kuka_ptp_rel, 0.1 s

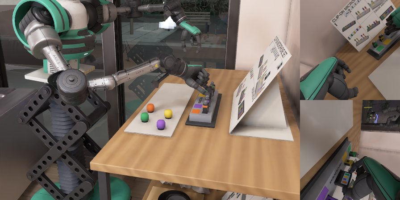R joints 48 30 -47 93 50 -44 -65, 629 -45 929, 78 -3 -62, 2 100 -2, 25, tips 15 19 124, 15 73 125, 6 45 63, -10 42 56, -22 42 51. L joints 96 73 -86 116 -109 64 -143, 514 256 1026, 0 0 -100, -98 17 0, 28, tips 15 -17 124, 15 -77 125, 7 -43 74, -10 -40 66, -22 -39 60. Torso joints 270. Base. Camera 742 -1196 1312, -27 90 -34, 96 28 -1

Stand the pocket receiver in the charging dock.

R: PTP_REL {A1 -0.40, A2 0.02, A3 -0.16, A4 -0.02, A5 -0.68, A6 0.65, A7 -0.09}
R: GRIP(9.3)
L: GRIP(28.2)
